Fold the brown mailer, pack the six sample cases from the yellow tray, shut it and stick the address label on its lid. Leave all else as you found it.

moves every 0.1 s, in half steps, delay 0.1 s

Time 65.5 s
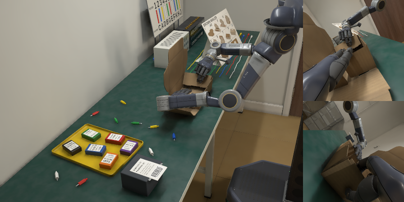C530 R559704657450581468477453415031t516524623i523572625m506570624r490541563l479540557e659675675 L532714598530589535468544416029t552395574i527357597m505347602r483355597l460376584e573667530

R500522500504502495500t501508499i499491499m500496499 Ll500502502
R499524498508504493500t501508499i499491498m500495499
R499524498513506491500t500510498i500494499r500499500
R498524496515508490500t500511498i500494499m500496500r500499500e505498502
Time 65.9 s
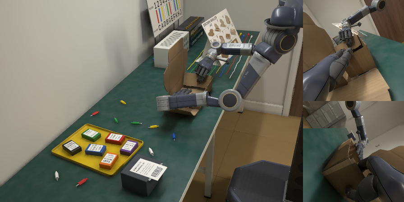C530 R559705657451583474475458413024t516527623i523567625m506566624r490542561l479540556e659675674 L532714598530589535468544416028t551395574i527357597m505347602r483355597l460377585e572666530

R497526495517508489500t500511497i500494499m500496499r500499500e504498503
R496528493516506487500t501512497i499493499m500496499l500500499
R496530493514506488500t501514497i499493499m500495499r500499501
Rt501515496i499493498
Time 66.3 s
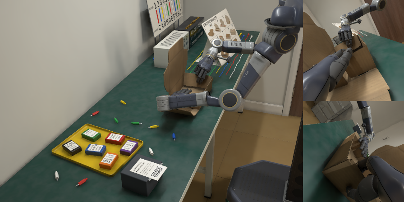C530 R559705657455589487468471410019t516529623i523564625m506563623r490543558l478540555e661674675 L532714598530589535469544416028t551395574i527357597m505347602r483355597l460377585e572666530

Rt501516496i499492498m499495499r500499502
R500528496500500496500t501517495i499492498m499494498 Ll500502502
Rt501518494i499492498
Rt501519494i499492498m500494498l501500499
